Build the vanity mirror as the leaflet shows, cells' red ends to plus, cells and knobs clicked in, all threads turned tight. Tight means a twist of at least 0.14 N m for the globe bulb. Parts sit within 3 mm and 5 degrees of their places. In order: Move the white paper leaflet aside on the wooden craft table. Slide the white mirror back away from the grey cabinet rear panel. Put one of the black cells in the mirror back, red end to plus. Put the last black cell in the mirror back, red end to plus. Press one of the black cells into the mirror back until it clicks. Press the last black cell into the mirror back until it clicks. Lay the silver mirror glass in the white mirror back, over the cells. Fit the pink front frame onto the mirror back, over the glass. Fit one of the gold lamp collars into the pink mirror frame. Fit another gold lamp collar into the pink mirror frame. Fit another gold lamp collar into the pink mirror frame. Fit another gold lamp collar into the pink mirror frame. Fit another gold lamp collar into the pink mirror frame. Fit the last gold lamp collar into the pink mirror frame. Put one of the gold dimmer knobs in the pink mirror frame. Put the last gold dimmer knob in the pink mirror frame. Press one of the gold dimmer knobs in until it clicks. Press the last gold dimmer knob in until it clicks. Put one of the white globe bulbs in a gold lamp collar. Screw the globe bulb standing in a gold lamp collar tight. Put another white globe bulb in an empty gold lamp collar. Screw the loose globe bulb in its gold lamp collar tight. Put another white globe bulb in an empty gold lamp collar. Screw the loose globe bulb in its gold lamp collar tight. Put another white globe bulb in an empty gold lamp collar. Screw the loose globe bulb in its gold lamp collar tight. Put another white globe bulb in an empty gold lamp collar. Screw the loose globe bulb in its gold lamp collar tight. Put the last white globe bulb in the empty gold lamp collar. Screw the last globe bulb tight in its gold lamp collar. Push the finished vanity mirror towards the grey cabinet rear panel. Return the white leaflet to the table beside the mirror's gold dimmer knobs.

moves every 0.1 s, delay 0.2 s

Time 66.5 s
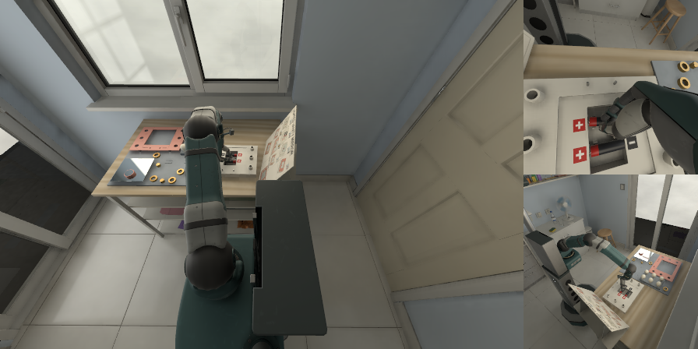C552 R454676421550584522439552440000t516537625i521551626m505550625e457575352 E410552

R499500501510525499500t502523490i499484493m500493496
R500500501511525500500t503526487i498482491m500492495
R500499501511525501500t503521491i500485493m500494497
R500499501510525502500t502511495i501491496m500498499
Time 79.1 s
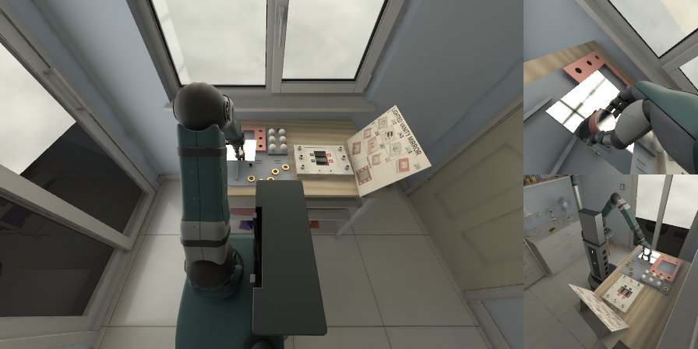C552 R469661418500600500502500600039t515519624i520574625m503572625e471545329 E410552

B439500500
B435500500
B432500501
B429500501
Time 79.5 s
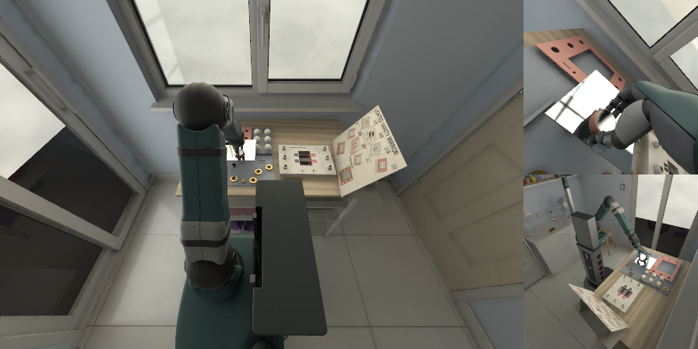C552 R469661418500600500502500600039t514519624i521574625m504572625e471545329 E410552

B427500501
B427500501
B428500501
B429500500
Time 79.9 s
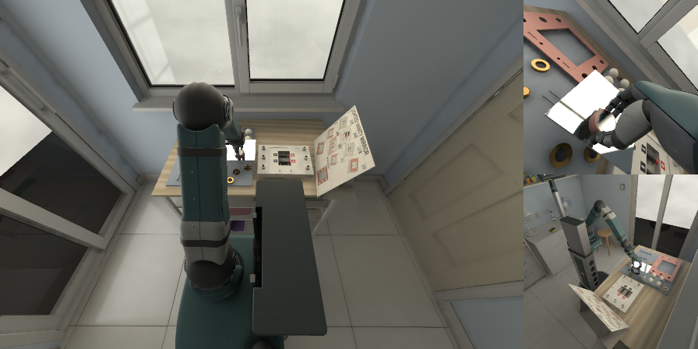C552 R469661418500600500502500600039t514519624i521574625m504572625e467545329 E410552

B432500500
B436500501
B440500501
B446500501
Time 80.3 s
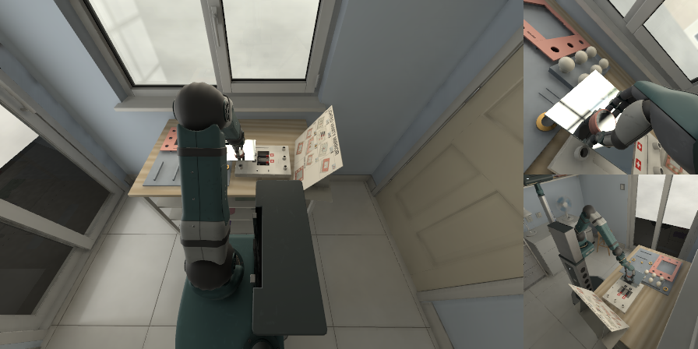C552 R469661418500600500502500600039t514519624i521574625m504572625e471545329 E410552

Rt505533490 B452500500
B459500500
B466500500
B474500500
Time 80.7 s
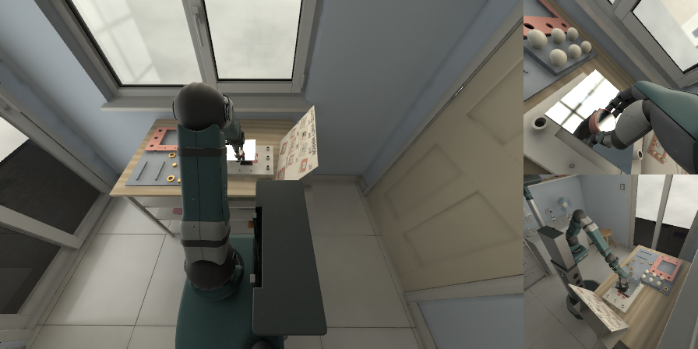C552 R469661418500600500502500600039t515519624i521574625m504572625e471545329 E410552

B481500500
B490500500
hold
hold
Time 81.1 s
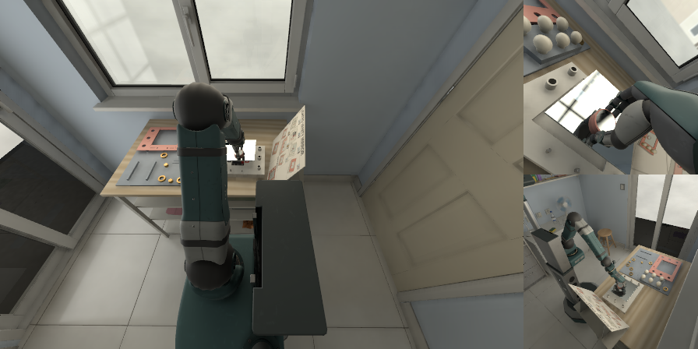C552 R469661418500600500502500600039t515519624i521574625m504572625e470545329 E410552

hold
hold
R496510500501500501500
R491521499
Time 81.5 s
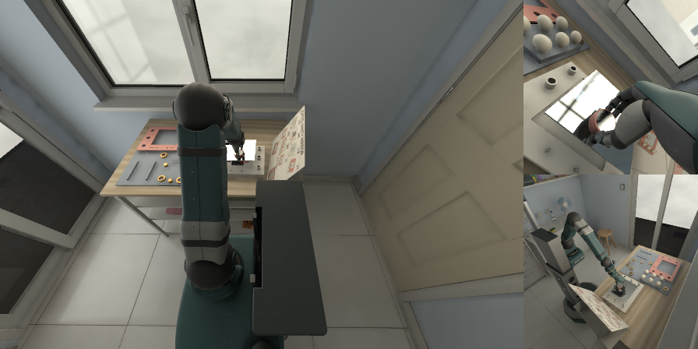C552 R469661418500600500502500600039t515519624i521574625m504572625e471545329 E410552

R491525499501500501500
R494522500
R497519499501500500500
R499515500
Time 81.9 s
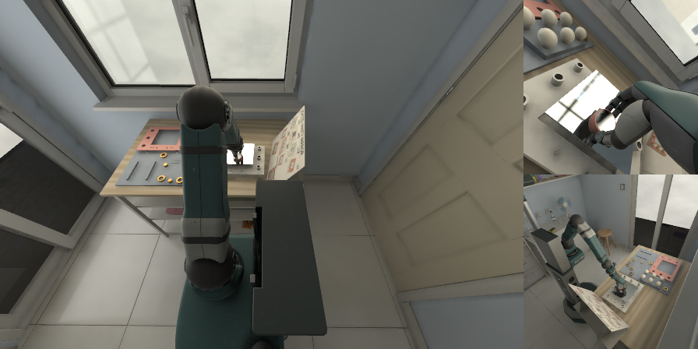C552 R466671418499600501502499600039t515519624i521574625m504572625e470549334 E410552

R500511500
R500509500t503525494i499482496m501492498
Rt501509499i500494499m500497499
Rt500499500i500501500m500501500
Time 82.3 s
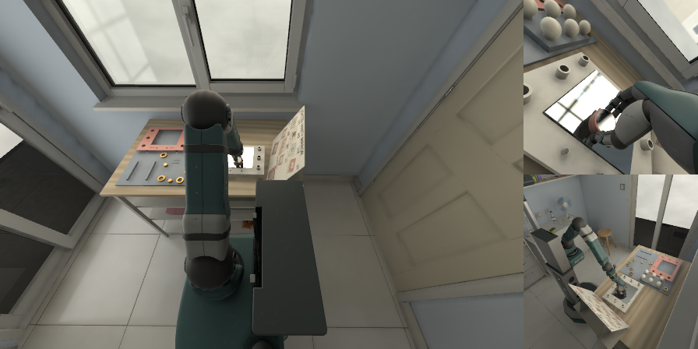C552 R466676418499600502502498600039t515519624i521574625m504572625e470552337 E410552

Rt500497500i500503500m500503500
Rt500496500i500505500m500505500
Rt500495500i500506500m500507500
Rt500497500i500503500m500504500
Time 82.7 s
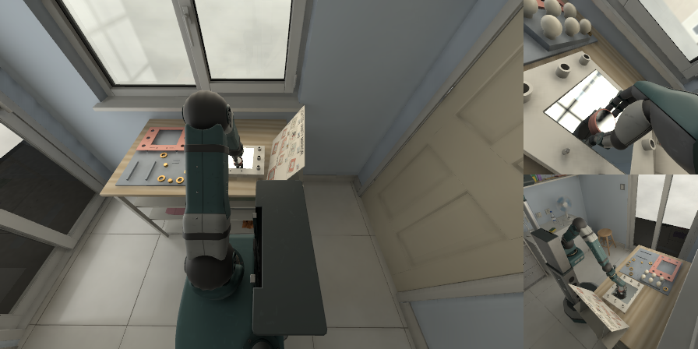C552 R466677418499600502502498600046t515515624i522577626m504576625e470553338 E410552

Rt500499500
Rt500501500
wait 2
R500484503500500500500t500499500i499501500m500502500
R499470509
R499471525
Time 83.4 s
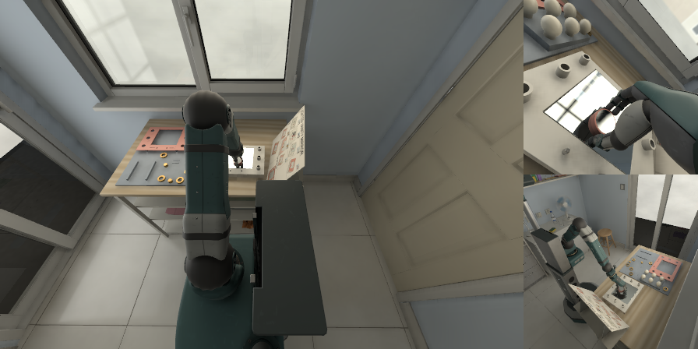C552 R466676418499600502502498600052t515513624i522581626m504580625e470551336 E410552

R499481542499499499500
R499489552
R499490551499499499500
R499491543
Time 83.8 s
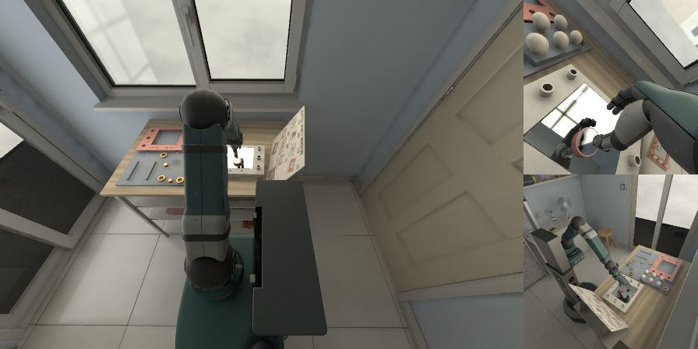C552 R465665431499600501501499600054t515513624i521581626m504582625e470554339 E410552

R499493533500499499500
R500497518
R500499506501500500500
hold
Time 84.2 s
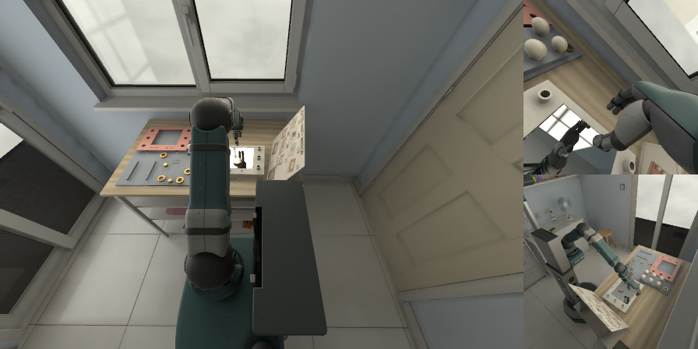C552 R465662448500600499499501600054t515513624i521581626m504582625e469562345 E410552

hold
hold
B504500500
B512500500
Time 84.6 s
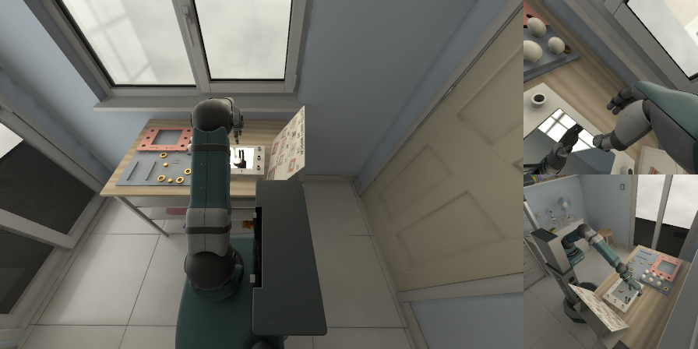C552 R465662448500600500499500600054t515513624i521581626m504582625e469562345 E410552

B522500500
B531500500
B538500500
B545500500
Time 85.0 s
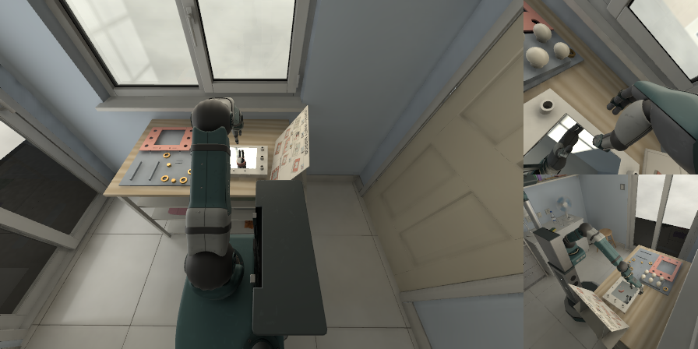C552 R465662448500600500499500600054t515513624i521581626m504582625e471562345 E410552

B552500500
B558500500
B563500500
B568500500
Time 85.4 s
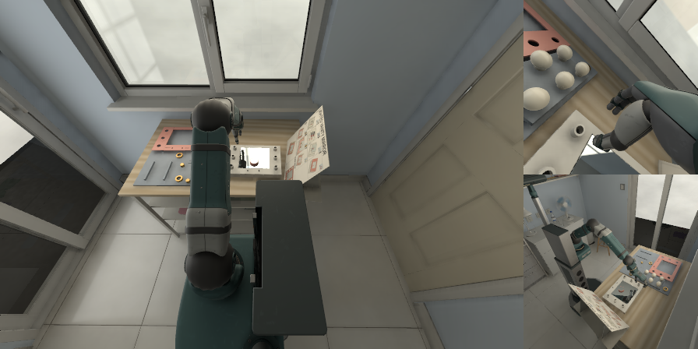C552 R465662448500600500499500600054t515513624i521581626m504582625e473562345 E410552

B570500500
B572500500
B572500500
B571500500
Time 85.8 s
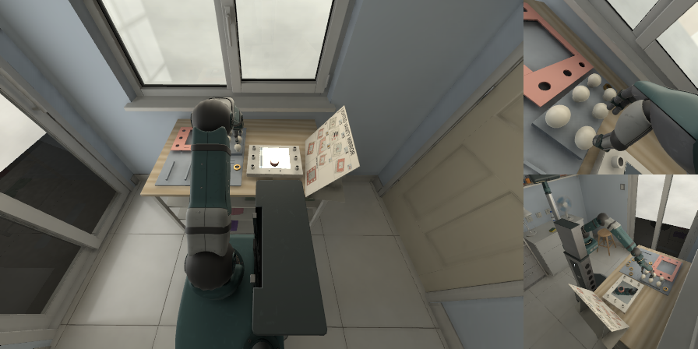C552 R465662448500600500499500600054t515513624i521581626m504582625e469562345 E410552

B569500500
B566500500
B562500500
B558500500
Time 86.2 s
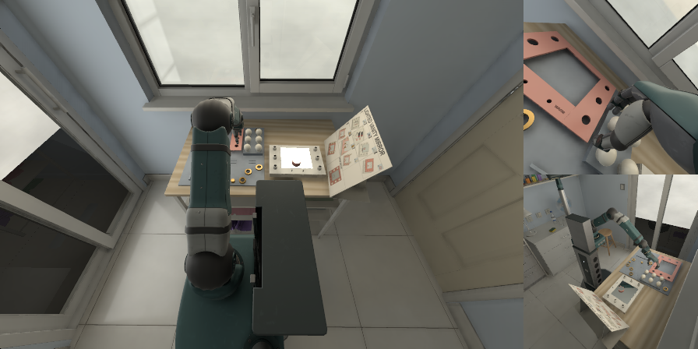C552 R465662448500600500499500600054t515513624i521581626m504582625e470562345 E410552

B552500500
B544500500
B536500500
B529500500
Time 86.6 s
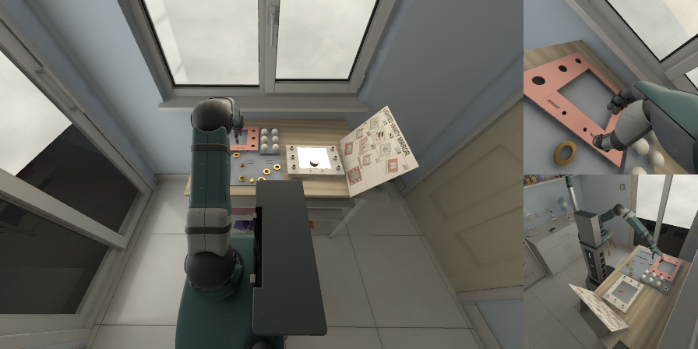C552 R465662448500600500499500600054t515513624i521581626m504582625e470562345 E410552

B520500500
B511500500
hold
hold
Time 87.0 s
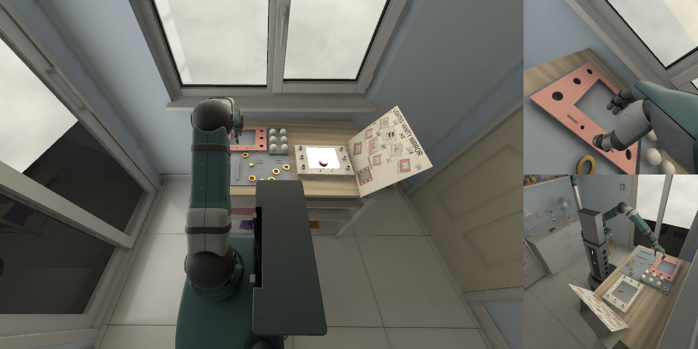C552 R465662448500600500499500600054t515513624i521581626m504582625e470562345 E410552

hold
hold
R505516501
R509532501500501499500
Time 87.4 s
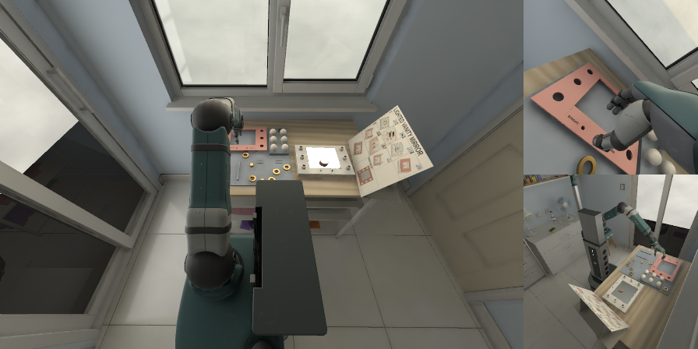C552 R465662448500600500499500600054t515513624i521581626m504582625e470562345 E410552

R509536502
R506530501t500505500i500495500m500495500
R504524500
R502520500t500505500i500495500m500495500
